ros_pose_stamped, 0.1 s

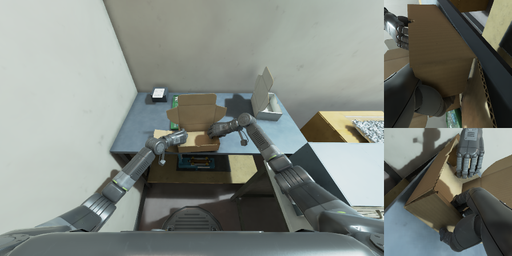R 527 -141 31, 28 12 -95, -3 99 11, 20, tips 15 32 122, 21 67 124, 4 67 124, -13 68 122, -27 70 109. L 536 71 28, 80 4 -60, -5 100 0, 0, tips 17 -45 121, 21 -57 125, 4 -56 124, -12 -54 122, -27 -55 109. Base. Head 0 50. Camera 66 -1 664, 64 0 -77, 0 -100 0
right_pose: {position: {x: 0.5267, y: -0.1408, z: 0.0311}, orientation: {x: -0.009, y: 0.988, z: 0.058, w: 0.143}}
right_gripper: {position: 0.0197}
right_thumb: {thumb_x: 0.0147, thumb_y: 0.0324, thumb_z: 0.1217}
right_index: {index_x: 0.0210, index_y: 0.0669, index_z: 0.1240}
right_middle: {middle_x: 0.0042, middle_y: 0.0673, middle_z: 0.1238}
right_ring: {ring_x: -0.0127, ring_y: 0.0677, ring_z: 0.1219}
right_little: {little_x: -0.0272, little_y: 0.0697, little_z: 0.1093}
left_pose: {position: {x: 0.5360, y: 0.0707, z: 0.0282}, orientation: {x: -0.021, y: 0.894, z: 0.009, w: 0.447}}
left_gripper: {position: 0.0000}
left_thumb: {thumb_x: 0.0169, thumb_y: -0.0448, thumb_z: 0.1213}
left_index: {index_x: 0.0207, index_y: -0.0573, index_z: 0.1251}
left_middle: {middle_x: 0.0042, middle_y: -0.0562, middle_z: 0.1239}
left_ring: {ring_x: -0.0125, ring_y: -0.0536, ring_z: 0.1218}
left_little: {little_x: -0.0271, little_y: -0.0546, little_z: 0.1090}
base: {forward: 0.0000, left: 0.0000, turn_left: 0.000}
head: {pan: 0.000, tilt: 0.872}

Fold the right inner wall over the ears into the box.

right_pose: {position: {x: 0.5299, y: -0.1427, z: 0.0260}, orientation: {x: -0.007, y: 0.985, z: 0.075, w: 0.158}}
right_gripper: {position: 0.0040}
right_thumb: {thumb_x: 0.0177, thumb_y: 0.0509, thumb_z: 0.1158}
right_index: {index_x: 0.0204, index_y: 0.0534, index_z: 0.1205}
right_middle: {middle_x: 0.0042, middle_y: 0.0617, middle_z: 0.1223}
right_ring: {ring_x: -0.0127, ring_y: 0.0649, ring_z: 0.1219}
right_little: {little_x: -0.0272, little_y: 0.0682, little_z: 0.1093}
left_pose: {position: {x: 0.5347, y: 0.0710, z: 0.0223}, orientation: {x: -0.018, y: 0.891, z: 0.009, w: 0.453}}
left_gripper: {position: 0.0003}
left_thumb: {thumb_x: 0.0193, thumb_y: -0.0628, thumb_z: 0.1127}
left_index: {index_x: 0.0202, index_y: -0.0411, index_z: 0.1179}
left_middle: {middle_x: 0.0043, middle_y: -0.0521, middle_z: 0.1219}
left_ring: {ring_x: -0.0125, ring_y: -0.0538, ring_z: 0.1223}
left_little: {little_x: -0.0277, little_y: -0.0547, little_z: 0.1096}
base: {forward: 0.0000, left: 0.0001, turn_left: 0.000}
